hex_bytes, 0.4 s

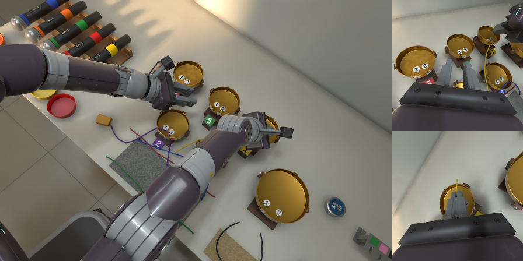R 274 641 285, 64 70 31, 14 29 -95, 2. L 40 621 378, 80 57 20, 24 0 -97, 30. Camera 749, 9 91 40, 100 -10 0

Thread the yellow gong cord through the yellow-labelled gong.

8A785A8A580192FA1EFFF800800800800800800AEC
